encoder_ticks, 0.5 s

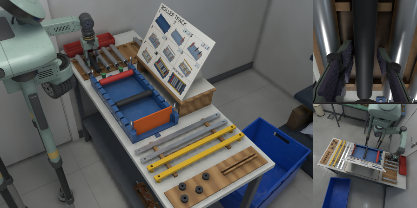R joints -111 98 85 119 81 91 81, 492 327 35, 0 1 -100, 100 1 0, 40. Torso joints 619. Base. Camera 37 -1104 1076, 38 62 -68, 86 -52 1
784,3163,3012,3405,2967,3079,2971,40,619,0,0,2048

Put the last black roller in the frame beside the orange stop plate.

785,3163,3013,3404,2967,3079,2971,20,619,0,0,2048
